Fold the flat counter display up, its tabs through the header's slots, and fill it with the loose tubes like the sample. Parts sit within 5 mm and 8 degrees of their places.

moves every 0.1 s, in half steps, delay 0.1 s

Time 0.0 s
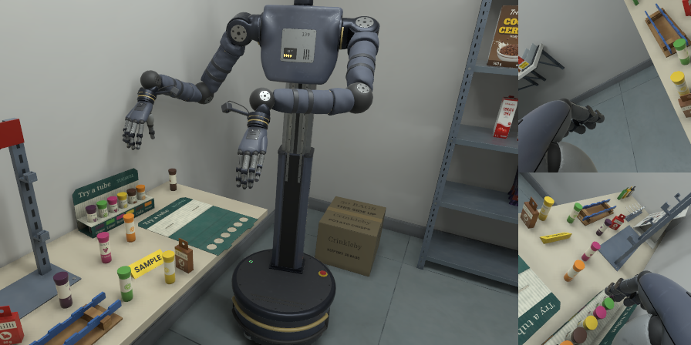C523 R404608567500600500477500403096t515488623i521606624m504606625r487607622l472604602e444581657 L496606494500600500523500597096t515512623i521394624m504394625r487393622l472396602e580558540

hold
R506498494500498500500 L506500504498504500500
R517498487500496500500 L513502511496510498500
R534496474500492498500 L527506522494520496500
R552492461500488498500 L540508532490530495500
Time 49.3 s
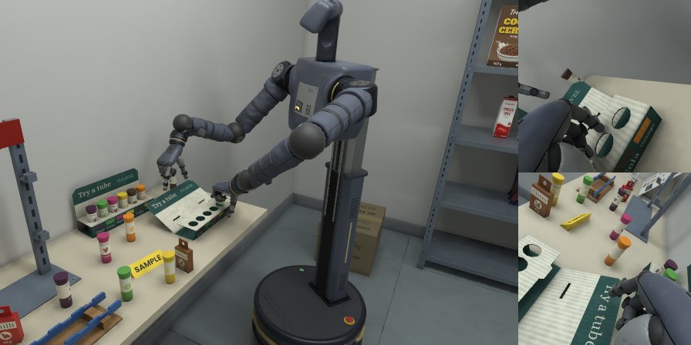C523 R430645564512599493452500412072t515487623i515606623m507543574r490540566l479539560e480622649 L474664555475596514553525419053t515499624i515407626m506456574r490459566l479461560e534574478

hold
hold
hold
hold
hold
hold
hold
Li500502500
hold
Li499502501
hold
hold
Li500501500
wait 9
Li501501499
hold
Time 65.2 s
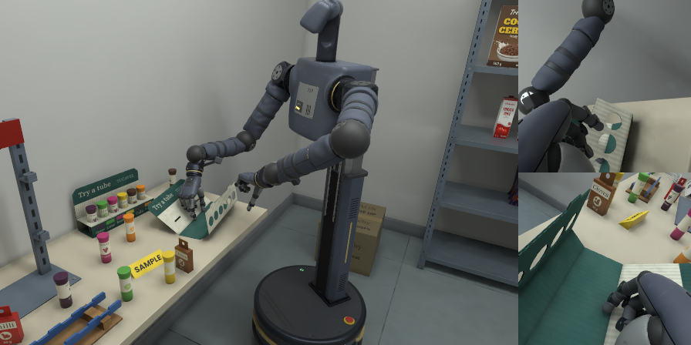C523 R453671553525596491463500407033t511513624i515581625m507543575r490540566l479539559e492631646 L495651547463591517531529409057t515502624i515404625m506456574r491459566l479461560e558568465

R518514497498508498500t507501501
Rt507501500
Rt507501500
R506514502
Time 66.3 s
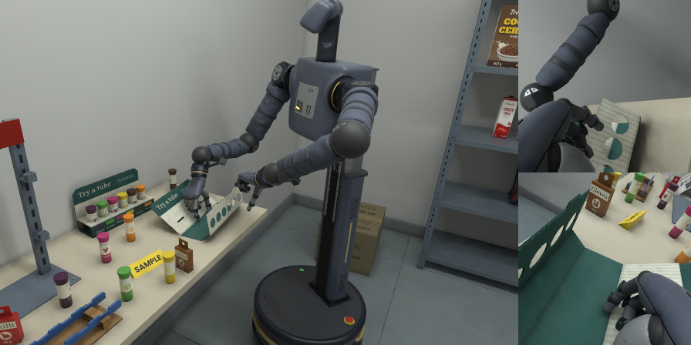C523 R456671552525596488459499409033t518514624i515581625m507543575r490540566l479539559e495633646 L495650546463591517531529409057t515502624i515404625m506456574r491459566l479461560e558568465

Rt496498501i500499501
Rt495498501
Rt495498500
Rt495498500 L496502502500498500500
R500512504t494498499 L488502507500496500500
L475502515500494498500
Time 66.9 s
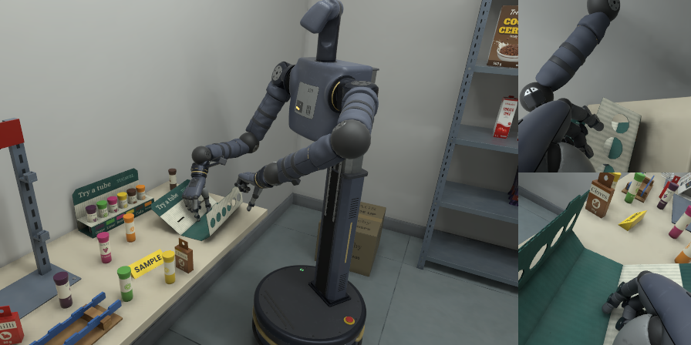C523 R456671551525596488458500409032t518514625i515580626m507543575r490540566l479539559e495633646 L494651546463591516531529410057t515502624i515404625m506456574r491459566l479461560e558568465

R500510504t493497499i500500499 L463504520500490496500
R500510504500500498500 L454506525502486494500
R498510504498500496500 L448508527503482490500e426480534
R498510504496500492500 L448514527503482486500e422480542
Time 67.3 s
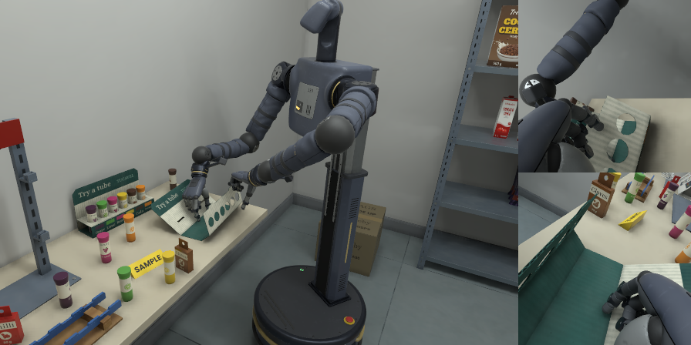C523 R456671551526596488458500409033t514513624i515580625m507543575r490540566l479539559e495633646 L487651551464592514539529412057t515502624i515405625m506456574r491459566l479461560e547566469

R496510506497500490500 L448524525501480486500i499499500
R496510506496500492500 L457528524501480488500
L469526518501484490500
R498500506t497499500 L481520511500490494500
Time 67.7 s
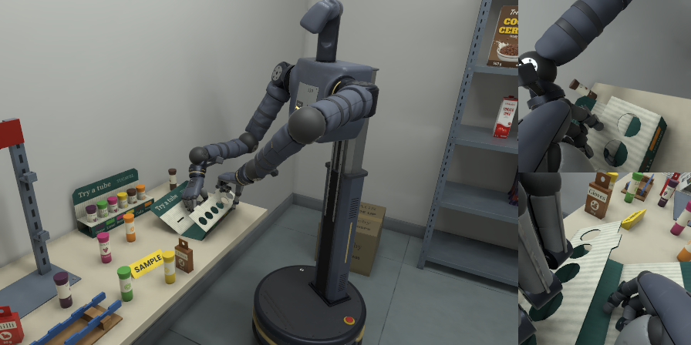C523 R456671552532594486458500409034t514513624i515580625m507543575r490540566l479539559e494633646 L477656556472595511554525420057t515502624i515404625m506456574r491459566l479461560e531563478

R492484508502498502500t497499501 L490512505500494496500
R480460507502496506500 L496508502
R467436508503494512500t502501500 L498510502500498500500
R455430513505494514500t503501500 L496514504i500501500
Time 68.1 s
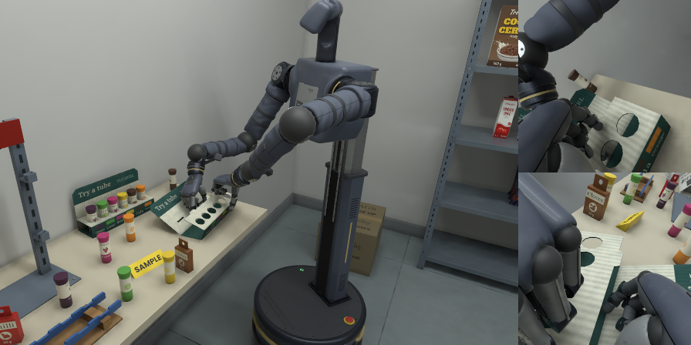C523 R454667553530594487459500409035t512512625i515580625m507543575r490540566l479539559e492631646 L475659558475596510559524423058t515502624i514403625m506456574r491459566l479461560e528564482

R441436519505496514500t503501500 L492520504500498500500
R431444522505498514500 L492520504i501501500
R427448524505498512500 L494514504
R435456522505500510500 L498508502
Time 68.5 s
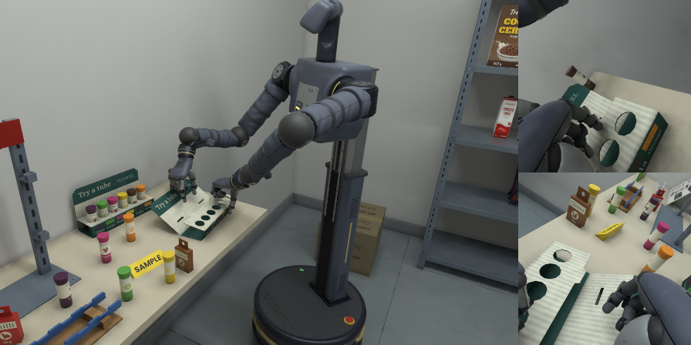C523 R441653557520598492462500407034t515513625i515580625m507543575r490540566l479539559e483625647 L473663559475596510560524423057t515502624i515404625m506456574r491459566l479461560e527568482

R451466517504500508500
R469478510502500506500
hold
hold
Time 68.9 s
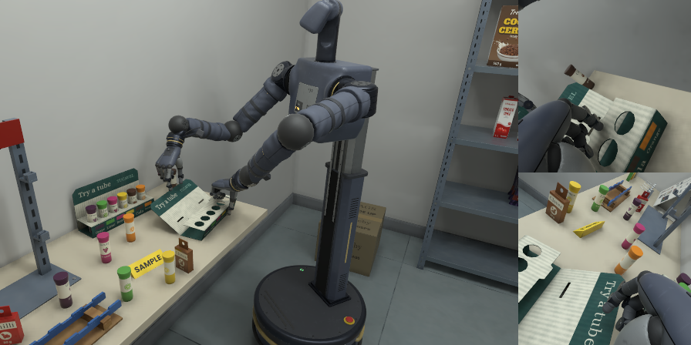C523 R430646561514599494463500407033t515513625i515580625m507543575r490540566l479539559e477620647 L473664559474596510560524423057t515502624i515404625m506456574r491459566l479461560e527569483

Li500501501
hold
R492504502502500502500 L500500500500502500500
R475510509504498506500 L498500498500504500500
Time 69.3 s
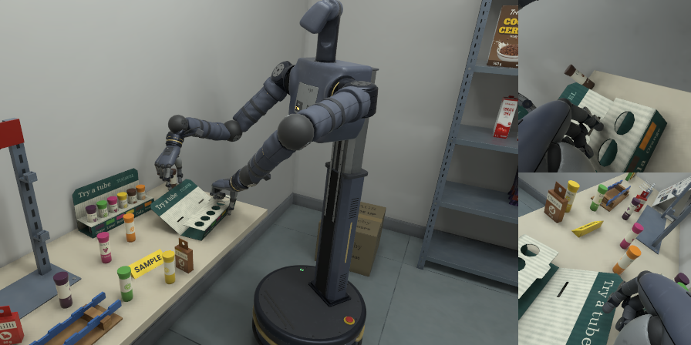C523 R429646561513599495462500407033t515513625i515580625m507543575r490540566l479539559e476620647 L473664559474596510560524423057t515502624i515404626m506456574r491459566l479461560e527569483

R463520514504498508500 L496502498500508500500
R457536516504498508500 L494502498500512500500i501501500
R467546512502498506500 L494500496500514500500
R488552507500500504500 L494500496500514500500
